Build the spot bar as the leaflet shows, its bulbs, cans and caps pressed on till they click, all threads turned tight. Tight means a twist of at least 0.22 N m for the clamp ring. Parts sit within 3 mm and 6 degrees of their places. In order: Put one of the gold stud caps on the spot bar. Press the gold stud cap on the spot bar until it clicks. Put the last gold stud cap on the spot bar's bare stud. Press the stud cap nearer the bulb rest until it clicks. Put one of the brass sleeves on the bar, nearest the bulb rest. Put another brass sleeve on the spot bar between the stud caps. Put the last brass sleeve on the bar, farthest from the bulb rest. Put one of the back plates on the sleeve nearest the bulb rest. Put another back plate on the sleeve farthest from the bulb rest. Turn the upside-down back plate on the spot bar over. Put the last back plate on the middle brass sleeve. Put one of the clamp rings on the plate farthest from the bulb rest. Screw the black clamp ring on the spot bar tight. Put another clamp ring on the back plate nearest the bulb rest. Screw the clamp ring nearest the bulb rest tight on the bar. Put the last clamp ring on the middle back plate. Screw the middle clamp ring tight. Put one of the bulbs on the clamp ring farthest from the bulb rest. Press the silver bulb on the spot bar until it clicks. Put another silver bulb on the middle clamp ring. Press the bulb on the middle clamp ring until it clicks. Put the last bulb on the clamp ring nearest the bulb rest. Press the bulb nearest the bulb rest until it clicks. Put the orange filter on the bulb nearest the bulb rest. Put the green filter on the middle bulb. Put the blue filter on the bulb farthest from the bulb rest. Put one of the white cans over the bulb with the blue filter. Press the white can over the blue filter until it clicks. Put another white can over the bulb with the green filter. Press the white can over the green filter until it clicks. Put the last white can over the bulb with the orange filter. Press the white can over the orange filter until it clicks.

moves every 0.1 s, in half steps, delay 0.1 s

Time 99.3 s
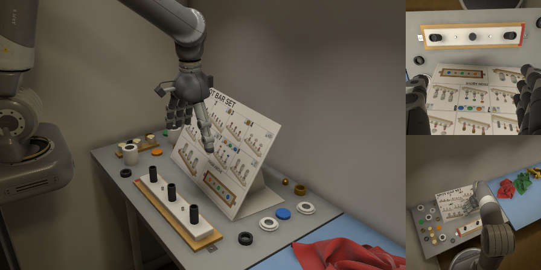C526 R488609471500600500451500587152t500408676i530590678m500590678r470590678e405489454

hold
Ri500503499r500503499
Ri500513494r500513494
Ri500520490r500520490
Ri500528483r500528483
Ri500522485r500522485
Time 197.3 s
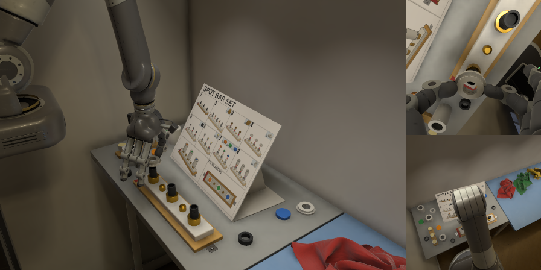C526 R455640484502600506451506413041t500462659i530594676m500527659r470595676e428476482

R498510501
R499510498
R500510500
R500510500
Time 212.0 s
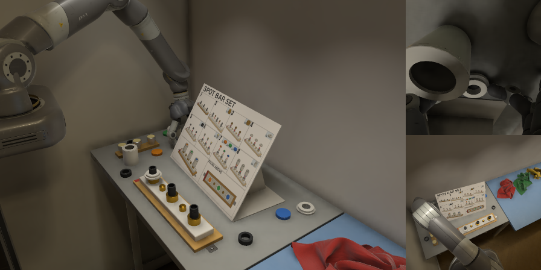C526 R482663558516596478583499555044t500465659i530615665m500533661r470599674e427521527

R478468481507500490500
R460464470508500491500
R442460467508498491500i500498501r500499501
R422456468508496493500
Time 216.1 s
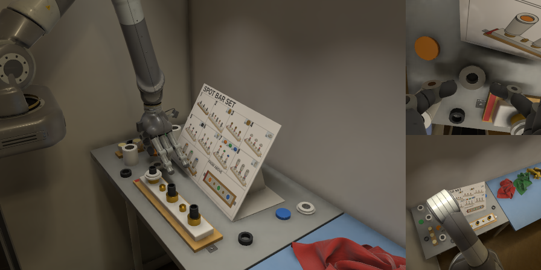C526 R455656518500600500565500424052t500461662i530624657m500537664r470624658e429492506

R498526501
R498532501
R500526500
R500518500
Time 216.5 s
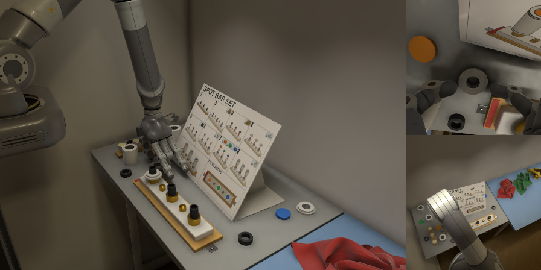C526 R455661518500600500565500424052t500461662i530624657m500537664r470624658e432496507

hold
R500502500
hold
Rt500505496m500492496
Rm500490496
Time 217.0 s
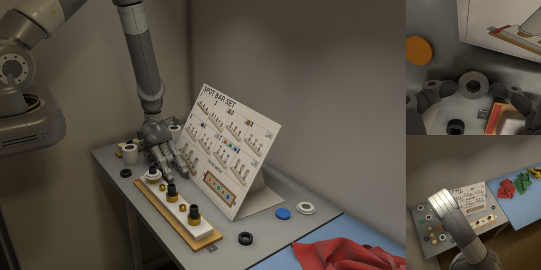C526 R455663518500600500565500424052t500461662i530624657m500537664r470624658e434498508

Rm500495497
Rt500503499m500496499
Rt500497502
Rt500499502i500498502m500494498r500498502
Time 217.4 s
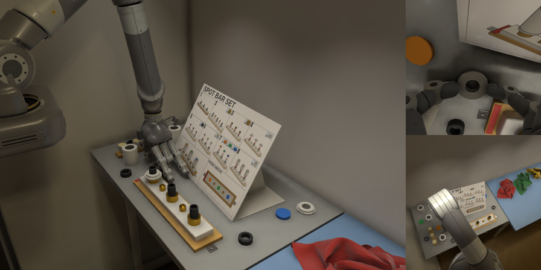C526 R455663518500600500565500424041t500465658i530624657m500530660r470624658e434498508

Rt500501501i500494505m500493497r500494505
Rt500504498i500491508m500492497r500491507
Rt500505498i500492507r500491507
Rt500506497i500492506m500492497r500492506
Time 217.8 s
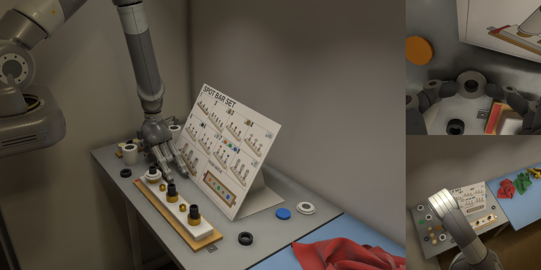C526 R455663518500600500565500424041t500463660i530619662m500528660r470618662e434498507

Ri500493505r500492505
R500494500i500495504r500492505
R500484500m500491497r500492505
R503472495498498499500i500501499r500492505
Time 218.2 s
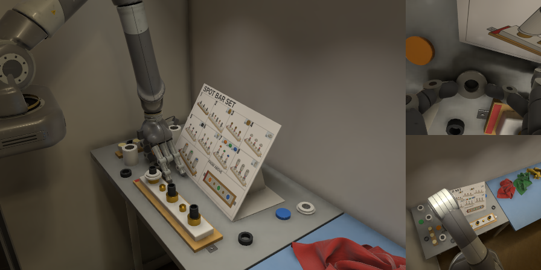C526 R455663518500600500565500424041t500464659i530608671m500528660r470609669e433497508

R505460490493496496500r500492505
R510450478492488494500i500498501r500494503
R513446459494476493500i500496502
R521442436497462497500i500495503r500498501
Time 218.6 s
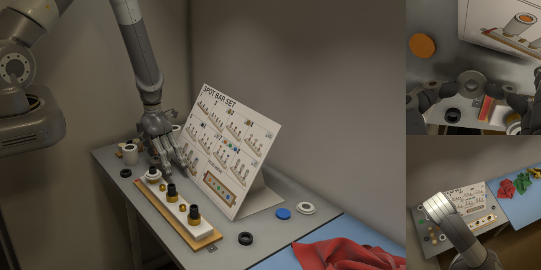C526 R456654516503600496569495427041t500464659i530608670m500528660r470600674e425491508

R528440417498446499500i500495503r500497501
R533446411498438499500i500495502
R529458413500438500500
R527466415501438502500i500497501r500498501
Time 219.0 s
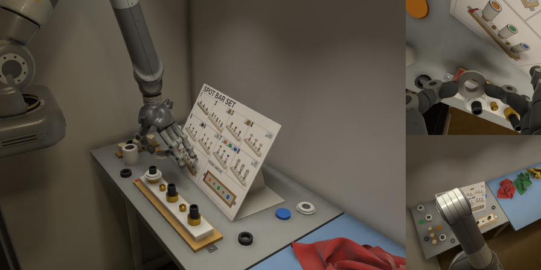C526 R462642499507600497591492459041t500464659i530602674m500528660r470596676e426479492

R530478416501440502500i500495502e525478414
R531486420499440502500e526488424
R530492423499440502500e526494426
R532496424499440502500
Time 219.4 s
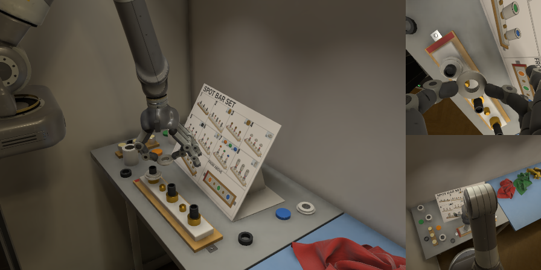C526 R468636480507600501600493505041t500464659i530596675m500528660r470595676e432474471

R533498426499440502500
R535500425497440505500
R537502420497434503500
R542504415497428503500
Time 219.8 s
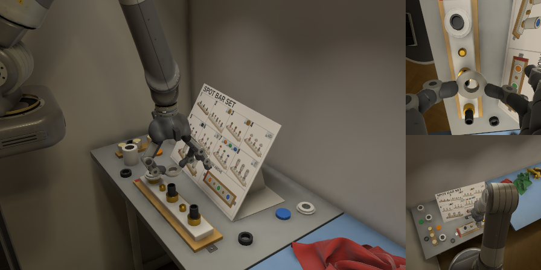C526 R475636463503600502587496550041t500464659i530595676m500528660r470594677e438474454

R541506413497428503500
R541508417498430501500
R536510431498440501500
R528510444496452501500
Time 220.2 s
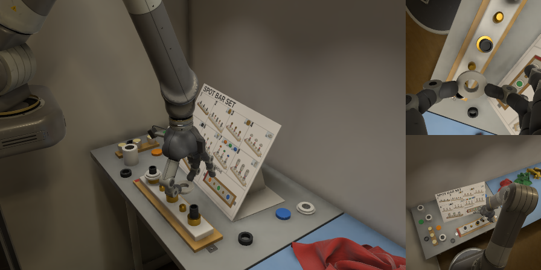C526 R484637445501600501547498588041t500464659i530595676m500528660r470594677e442478436

R520510461498466501500
R514506477499480498500
R505502488498490499500
R501500496
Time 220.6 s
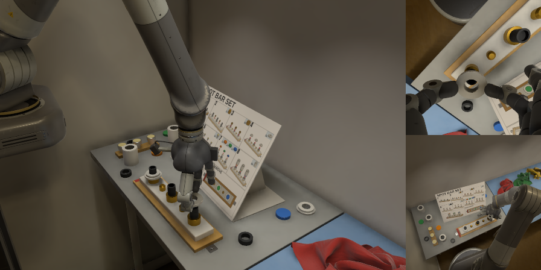C526 R489639435500600501521499598041t500464659i530595676m500528660r470594677e444482427

hold
R500500500500500500500
hold
hold
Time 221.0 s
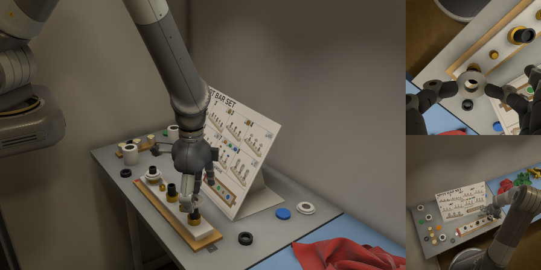C526 R489639434500600500519500598041t500464659i530595676m500528660r470594677e444482428

R501502504
R502506506
R499508504501500502500
R499510502
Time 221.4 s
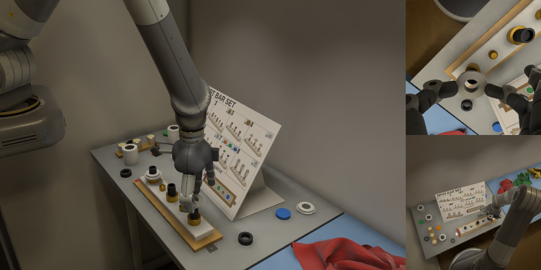C526 R489640435500600500519500598041t500464659i530595676m500528660r470594677e445482428

R500510500
R500508500
R500506500
R500504500
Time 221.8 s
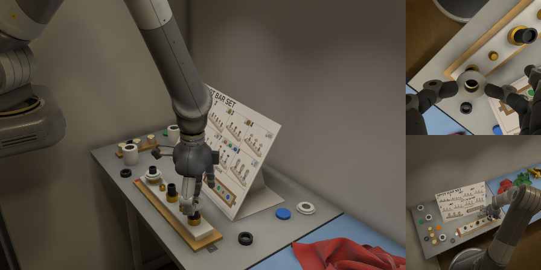C526 R489642435499600500519500598041t500464659i530595676m500528660r470594677e447484428

R500504500
R501504502
R501506502
R500508500
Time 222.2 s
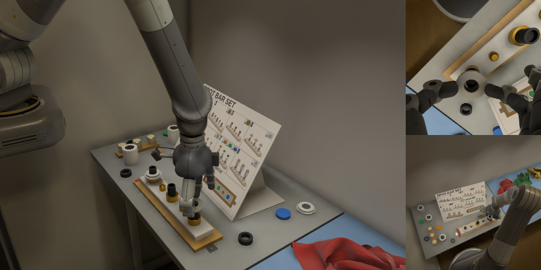C526 R489643435499600500519500598041t500464659i530595676m500528660r470594677e447485428

R500510500
R500510500
R500510500
R500510500
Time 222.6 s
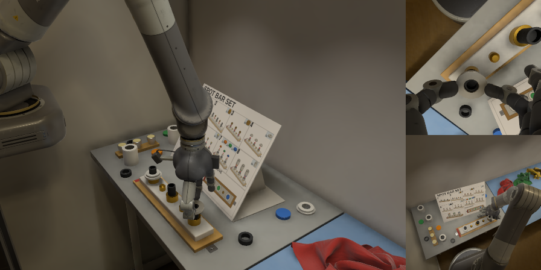C526 R489645436499600500519500598041t500464659i530595676m500528660r470594677e449486428

R499510498
R499510498
R500510500
R500512500
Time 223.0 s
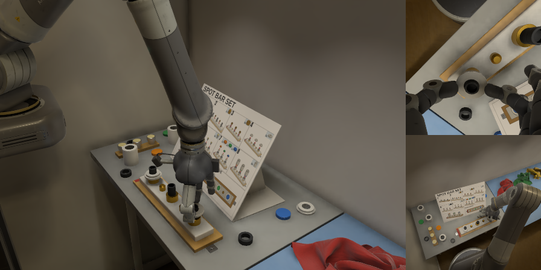C526 R489648435499600500519500598041t500464659i530595676m500528660r470594677e450488428

R500512500
R500508500
R500504500
hold
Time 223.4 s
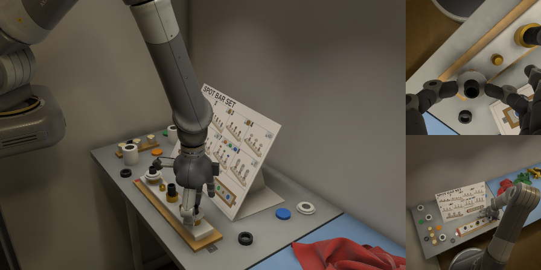C526 R489650435499600500519500598041t500464659i530595676m500528660r470594677e452490429

hold
Rt500504498m500494498
Rt500501500m500499500
Rt500499500m500501500
Rt500497504m500503500
Rt500496506m500504500
Rt500493512i500510495m500512510r500510495
Rt500492511i500517491r500517491
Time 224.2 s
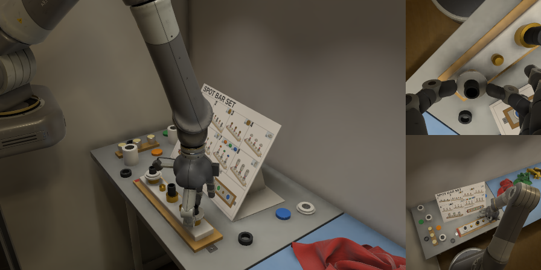C526 R489650435499600500519500598047t500461663i530595676m500531661r470595677e452490429

Rt500498504i500517490r500519489
Rt500498500i500516489r500516489
Rt500501497i500514490r500513490
Ri500511492r500510492
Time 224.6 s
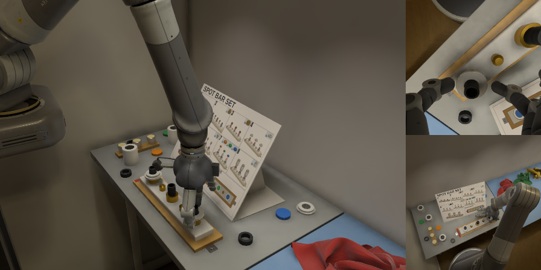C526 R489650435499600500519500598062t500456670i530616664m500541670r470616664e452490429

Rt500502497i500506495r500507494
R500496500i500502498
R500486500i500501498
R498476501i500504496
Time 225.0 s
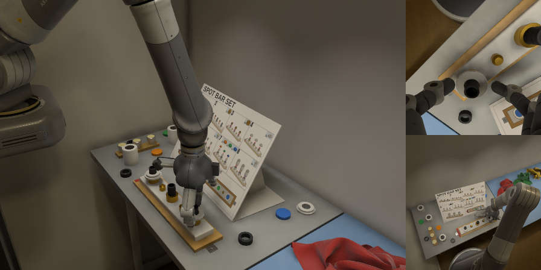C526 R489650435499600500519500598061t500457668i530622660m500541670r470624657e452489429

R500472500
R500474500
hold
hold
